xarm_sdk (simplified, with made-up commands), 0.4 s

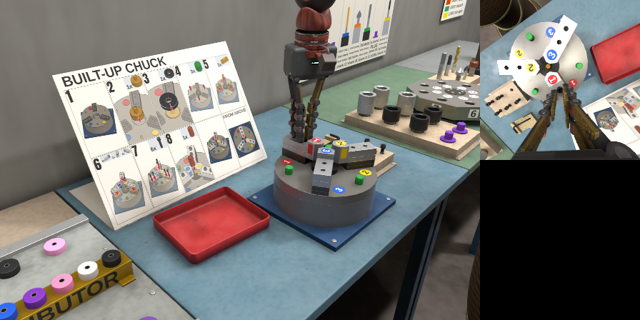R 518 239 151, 0 0 -100, 27 96 0, 12. Camera -93 780 507, 75 -47 -47, -53 -85 1
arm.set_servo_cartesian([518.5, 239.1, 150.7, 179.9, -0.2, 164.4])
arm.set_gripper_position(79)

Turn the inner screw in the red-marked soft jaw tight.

arm.set_servo_cartesian([518.0, 237.7, 151.9, 180.1, -0.2, 144.1])
arm.set_gripper_position(55)
